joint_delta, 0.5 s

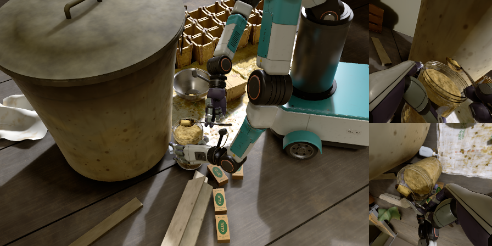R joints 46 5 -86 70 57 -20 133, 345 269 214, -7 100 -1, 3 -1 -100, 0, tips 15 41 121, 24 53 121, 6 55 122, -8 29 64, -17 31 56. L joints 25 36 -59 42 40 54 81, 419 291 126, 42 -80 -43, -88 -47 0, 93, tips 11 16 118, 22 -114 112, 4 -102 123, -12 -97 119, -28 -112 91. Torso joints 6. Camera 185 1193 1204, 18 -67 -72, -98 -21 -4

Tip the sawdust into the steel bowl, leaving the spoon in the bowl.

R499501501502498499501500t502510496i499494498m500496498r500500499l500500501 L500500500501500499501500t499497501i500499500m500501500r500504501l500500500
